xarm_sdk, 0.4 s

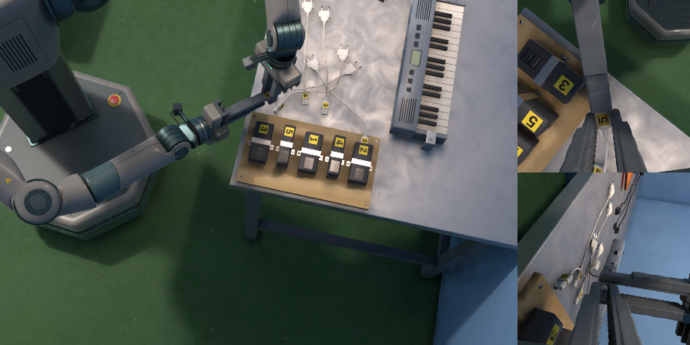R 391 522 889, -9 97 -22, -6 22 97, 10. L 387 552 887, 6 -15 -99, -99 -11 -4, 19. Camera 965 172 2430, -25 16 -95, 47 88 2
right.set_servo_cartesian([390.5, 521.9, 889.4, 102.8, 2.2, -174.1])
right.set_gripper_position(68)
left.set_servo_cartesian([387.5, 552.3, 886.9, -177.7, -8.7, -83.8])
left.set_gripper_position(125)

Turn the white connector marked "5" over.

right.set_servo_cartesian([390.6, 522.6, 889.2, 102.8, 2.2, -174.1])
right.set_gripper_position(3)
left.set_servo_cartesian([388.0, 552.4, 886.7, -177.8, -8.7, -83.8])
left.set_gripper_position(231)
